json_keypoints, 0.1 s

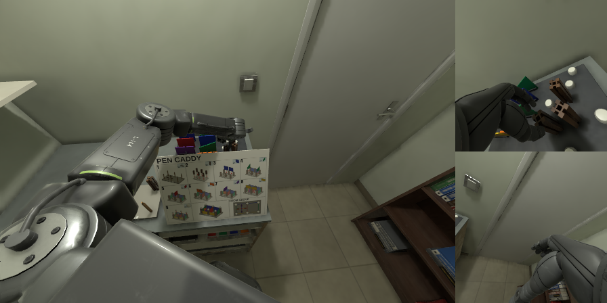R 525 -266 563, 0 0 -100, 100 0 0, 81, tips 13 -10 103, 18 89 104, 3 90 105, -11 90 102, -24 88 86. L 624 248 116, 0 0 -100, -57 -82 0, 35, tips 13 -15 105, 20 -63 105, 5 -63 105, -8 -34 55, -18 -33 50. Base. Head 23 49. Camera 127 30 679, 61 26 -75, 39 -92 0
{"right": {"points": [525.5, -265.8, 683.0, 474.9, -265.7, 563.1, 575.5, -265.7, 562.9], "thumb": [12.6, -10.4, 103.3], "index": [17.7, 89.0, 104.3], "middle": [3.3, 89.6, 105.3], "ring": [-10.5, 89.9, 102.2], "little": [-23.6, 87.9, 85.7]}, "left": {"points": [624.6, 247.9, 235.9, 608.6, 225.1, 115.9, 640.4, 270.6, 115.9], "thumb": [12.9, -15.2, 104.9], "index": [20.0, -63.1, 105.4], "middle": [5.4, -63.4, 105.3], "ring": [-8.0, -33.8, 55.3], "little": [-18.1, -33.1, 49.9]}, "base": [0.0, 0.0, 0.000], "head": [0.400, 0.850]}

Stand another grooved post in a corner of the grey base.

{"right": {"points": [525.8, -266.1, 682.9, 475.2, -266.1, 563.0, 575.8, -266.1, 562.7]}, "left": {"points": [624.0, 247.8, 232.1, 607.8, 225.0, 112.1, 639.7, 270.8, 112.1], "thumb": [12.8, -15.4, 104.9], "index": [20.0, -63.2, 105.4], "middle": [5.4, -63.4, 105.2], "ring": [-8.1, -34.6, 55.0], "little": [-17.9, -33.2, 49.3]}, "base": [0.1, -0.1, 0.000]}
